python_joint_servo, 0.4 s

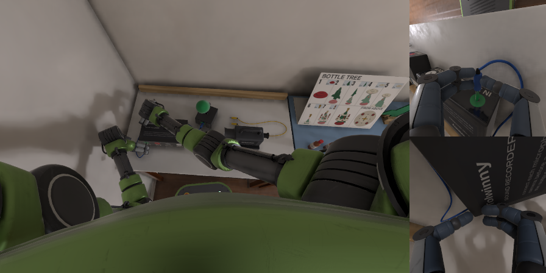R joints -47 34 47 -27 -49 -87, 546 283 72, 4 50 -87, -92 35 16, 14, tips 0 -16 129, 12 14 127, -12 15 131. L joints 24 -9 102 -4 -87 -126, 367 289 35, -8 -54 -84, 20 81 -55, 7, tips 0 12 128, 12 -12 131, -12 -12 131. Torso joints 695. Base. Camera 85 -6 896, 37 -3 -93, -9 -100 0
right.servo_j([-0.816, 0.595, 0.813, -0.479, -0.856, -1.523])
right.gripper.move(0.014)
right.move_thumb(0.000, -0.016, 0.129)
right.move_index(0.012, 0.014, 0.127)
right.move_middle(-0.012, 0.015, 0.131)
left.servo_j([0.426, -0.164, 1.783, -0.070, -1.513, -2.203])
left.gripper.move(0.007)
left.move_thumb(0.000, 0.012, 0.128)
left.move_index(0.012, -0.012, 0.131)
left.move_middle(-0.012, -0.012, 0.131)
torso.move(0.695)
base.move(0.000, 0.000, 0.000)

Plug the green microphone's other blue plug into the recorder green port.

right.servo_j([-0.816, 0.608, 0.764, -0.496, -0.823, -1.498])
right.gripper.move(0.016)
right.move_thumb(0.000, -0.016, 0.130)
right.move_index(0.012, 0.019, 0.138)
left.servo_j([0.420, -0.152, 1.773, -0.070, -1.516, -2.197])
left.gripper.move(0.000)
left.move_thumb(0.000, 0.006, 0.125)
left.move_index(0.012, -0.004, 0.127)
left.move_middle(-0.012, -0.004, 0.127)
torso.move(0.694)
